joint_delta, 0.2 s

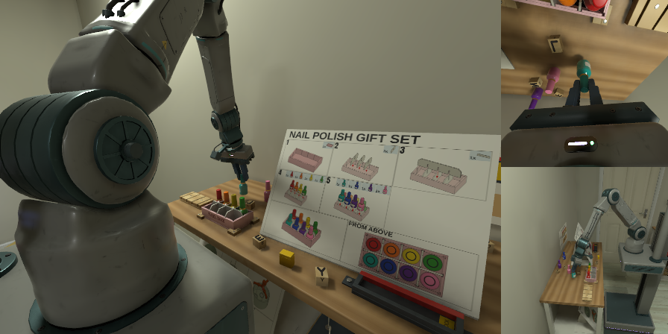R joints -25 38 11 111 -48 17 61, 532 286 92, 33 10 -94, -27 96 0, 15. Torso joints 604. Base. Camera 19 -290 341, 67 69 -27, 71 -70 -6

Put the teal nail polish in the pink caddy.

R524433545534544543477485 B500500500
